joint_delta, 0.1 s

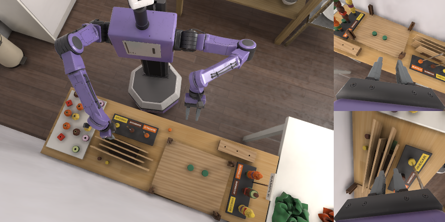R joints 139 7 27 82 -11 -61 -59, 600 -109 151, 20 8 -98, -94 -27 -21, 25. L joints 152 85 53 135 52 92 23, 473 301 249, 67 0 -74, 0 -100 0, 39. Torso joints 699. Base. Camera 701 207 1303, -23 -3 -97, -12 99 0

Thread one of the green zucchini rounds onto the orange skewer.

R463555487477601490595497 L500500500500500501500500 B500500500
